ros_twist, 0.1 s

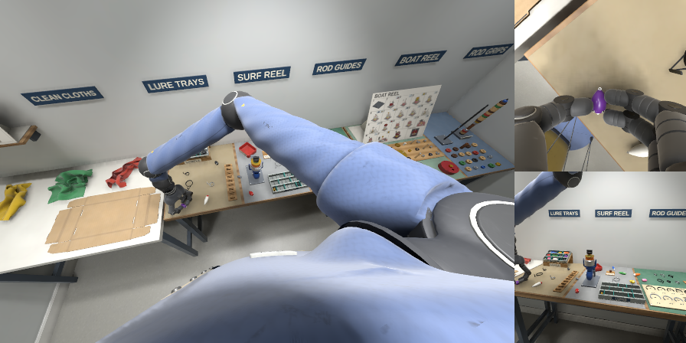R 602 284 19, -1 0 -100, 76 -65 -1, 13, tips 0 -21 159, 15 14 160, -15 15 160. Head -15 56. Camera 127 -19 937, 53 -14 -83, -26 -97 0

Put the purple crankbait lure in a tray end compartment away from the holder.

twist: {linear: {x: 0.000, y: 0.000, z: 0.084}, angular: {x: 0.00, y: 0.00, z: 0.00}}
gripper: {position: 0.000}
thumb: {thumb_x: 0.000, thumb_y: 0.000, thumb_z: 0.000}
index: {index_x: 0.000, index_y: 0.000, index_z: 0.000}
middle: {middle_x: 0.000, middle_y: 0.000, middle_z: 0.000}
head: {pan: 0.00, tilt: 0.00}
